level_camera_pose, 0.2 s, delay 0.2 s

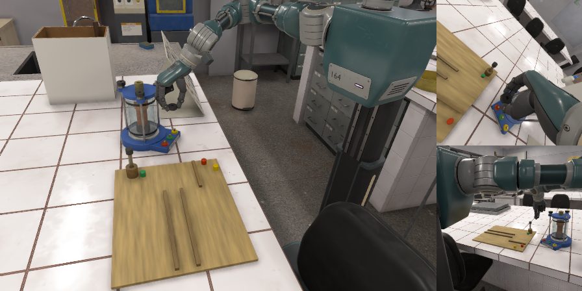R -128 440 891, 0 100 0, -93 0 -35, 21, tips 15 26 124, 24 63 126, 7 61 125, -10 42 56, -22 42 51. Base. Camera 644, 2 55 84, 100 -4 0
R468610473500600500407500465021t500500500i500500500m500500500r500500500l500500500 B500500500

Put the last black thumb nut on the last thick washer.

R460604489500600501400500494006t502515496i499492498m500494498r499500500
